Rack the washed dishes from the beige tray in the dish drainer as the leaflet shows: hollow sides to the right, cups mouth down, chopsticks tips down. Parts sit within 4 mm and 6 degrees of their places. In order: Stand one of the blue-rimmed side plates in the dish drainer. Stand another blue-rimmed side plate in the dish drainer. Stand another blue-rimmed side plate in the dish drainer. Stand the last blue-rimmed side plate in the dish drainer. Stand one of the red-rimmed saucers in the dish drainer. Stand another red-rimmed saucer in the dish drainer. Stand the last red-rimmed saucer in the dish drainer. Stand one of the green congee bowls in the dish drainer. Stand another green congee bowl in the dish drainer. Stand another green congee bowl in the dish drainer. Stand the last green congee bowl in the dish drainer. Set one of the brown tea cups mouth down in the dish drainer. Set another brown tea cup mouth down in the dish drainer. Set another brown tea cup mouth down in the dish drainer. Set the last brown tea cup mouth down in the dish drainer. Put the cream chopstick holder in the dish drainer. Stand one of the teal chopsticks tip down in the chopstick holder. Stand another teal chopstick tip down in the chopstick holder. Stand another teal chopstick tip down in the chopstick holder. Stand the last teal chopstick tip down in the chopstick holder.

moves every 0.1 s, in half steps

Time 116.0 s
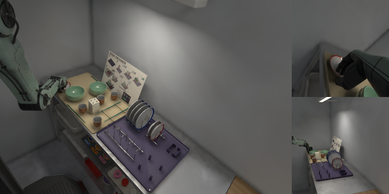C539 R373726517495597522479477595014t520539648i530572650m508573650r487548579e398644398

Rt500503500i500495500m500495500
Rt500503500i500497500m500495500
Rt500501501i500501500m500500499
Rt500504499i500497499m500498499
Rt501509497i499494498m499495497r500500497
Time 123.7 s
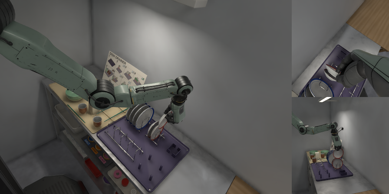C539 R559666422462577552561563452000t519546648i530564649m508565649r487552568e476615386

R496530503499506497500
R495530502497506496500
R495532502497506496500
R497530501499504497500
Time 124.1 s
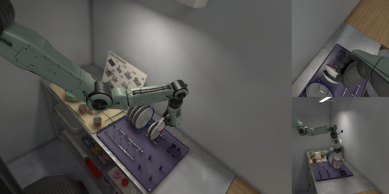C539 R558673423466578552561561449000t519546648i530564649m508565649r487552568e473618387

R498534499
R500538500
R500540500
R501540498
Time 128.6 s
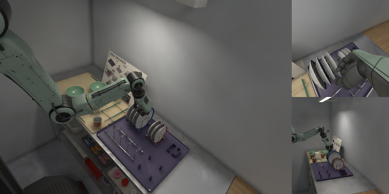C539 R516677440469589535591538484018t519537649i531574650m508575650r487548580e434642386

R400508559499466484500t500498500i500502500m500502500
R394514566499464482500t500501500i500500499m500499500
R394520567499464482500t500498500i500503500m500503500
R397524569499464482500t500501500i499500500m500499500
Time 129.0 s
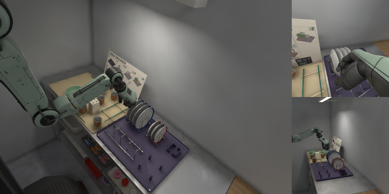C539 R494681454475593525597524509020t519537649i531576650m508576650r487548580e417647382

R398530572502464481500t500497500i500502500m500502500
R402534573502466481500t500498500
R403536576501466483500m500502500
R406538578499464482500i500501500
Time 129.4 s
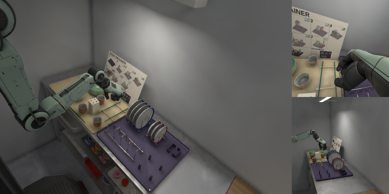C539 R472688470483597519593510534023t519535649i531577650m508577650r487548580e406648377

R409538581500464480500
R411540582502464481500
R413540583502464481500
R416538587500464480500
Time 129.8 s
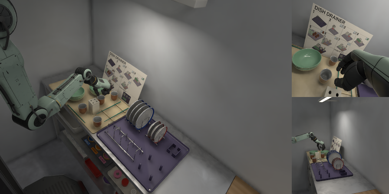C539 R453697488494599515581496559023t519535649i531578650m508578650r487548580e405648377

R419534588499464482500
R424530588501466483500
R433524582501468483500
R444518573500470485500
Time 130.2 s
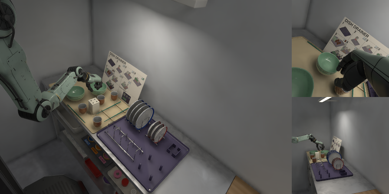C539 R437703507505599513562487577023t519535649i531578650m508578650r487548580e405647387

R457512559501476487500
R469508543502482492500
R481504526502490496500
R495500511503496499500
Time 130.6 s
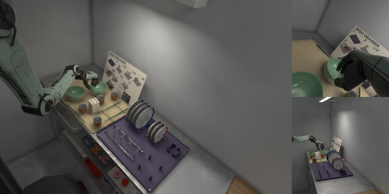C539 R431705515509599514552483584023t519535649i531578650m508578650r487548580e405646394

hold
hold
R500502500
R500518500
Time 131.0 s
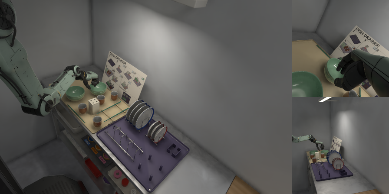C539 R432706515509598515552483584023t519535649i531578650m508578650r487548580e405646394

R500532500
R503538499
R503538499
R502528501
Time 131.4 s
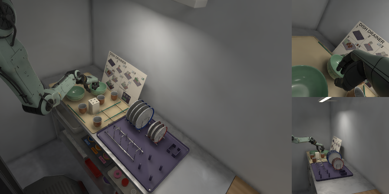C539 R432714515509599515552483584023t519535649i531578650m508578650r487548580e405645395

R503516504
R503506504
hold
hold
Rt500504500i500497500m500497500
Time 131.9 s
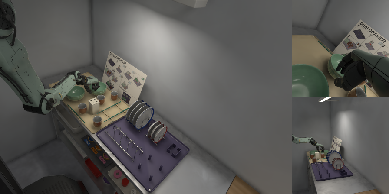C539 R432715515509598515552483584023t519535649i531577650m508578650r487548580e405645396

Rt500506500i500495500m500495500
Ri500495500m500495500
Rt500505500i500495500m500495500
Rt500505500i500495500m500495500
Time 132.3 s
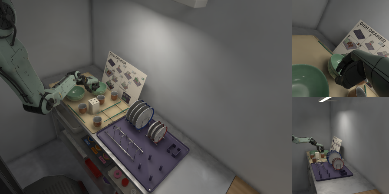C539 R432715515509598515552483584010t519542649i531571650m508571650r487548580e405645396

Rt500505500i500495500m500495500
Rt500505500i500495500m500495500
Rt500505500i500494500m500495500
Ri500499500m500499500
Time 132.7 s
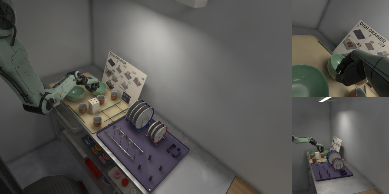C539 R432715515509598515552482584001t519546649i531566651m508566651r487548580e405645396

Rt501507497i499497498m500497498r500500499
Rt502513495i498494497m499495497r500500496
Rt502517493i498491496m499491495
Rm499492496r500500496
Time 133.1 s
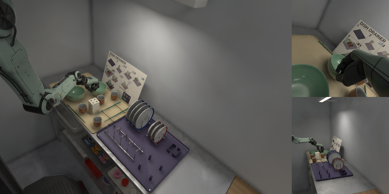C539 R432715515509598515552483584000t519548648i531566650m508566649r487548576e405645396

Ri498491497m499491496r500500497
Rr500500497
Rr500500497
Rm500492496r500501497
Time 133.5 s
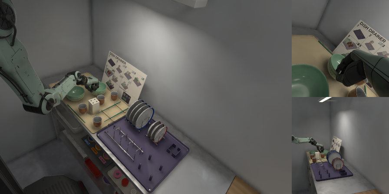C539 R432715515509598515552482584000t519548648i530566650m508566650r487548572e405645396

R500494500497500501500
R500482500r500501497
R501472503494500504500
R503468504485500508500
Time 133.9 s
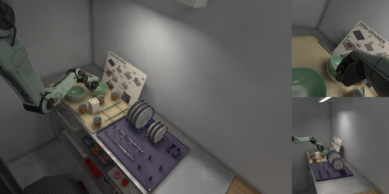C539 R432711515507599511552487584000t519548648i530566650m508566649r487550569e405645396

R506464507479500512500r500502499
R506462511475500515500
R509460513472500518500
R508462515469500519500
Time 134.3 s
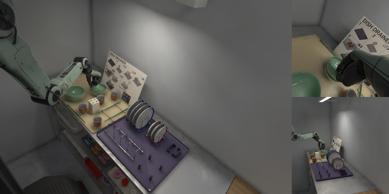C539 R433703517495599491552510585000t519549648i531566650m509567650r487551568e408642407

R509466518469500519500
R511468518469500519500
R512468517469500519500
R510468516472500518500
